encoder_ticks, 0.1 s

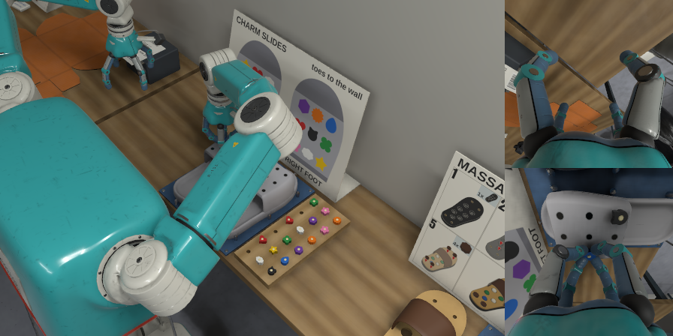R joints 115 14 -95 74 -64 73 119, 428 79 87, 1 1 -100, -75 66 0, 10, tips 0 -11 122, 13 0 121, 0 13 122, -11 0 122. L joints 104 96 -87 128 -69 86 -36, 345 350 157, 0 0 -100, 6 -100 0, 109, tips 0 61 123, 61 0 123, 0 -61 123, -61 0 123. Torso joints 358. Base. Camera -151 -773 1075, 42 54 -73, 78 -62 -1
3352,2203,972,2891,1314,2879,3403,10,0,-11,122,13,0,121,0,13,122,-11,0,122,3226,3146,1060,3505,1259,3027,1642,109,0,61,123,61,0,123,0,-61,123,-61,0,123,358,0,0,2048

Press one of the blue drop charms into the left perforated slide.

3352,2202,971,2889,1318,2884,3399,0,0,7,111,-12,0,104,0,-13,105,15,0,104,3227,3145,1060,3503,1260,3029,1641,108,0,61,123,61,0,123,0,-61,123,-61,0,123,357,0,0,2048
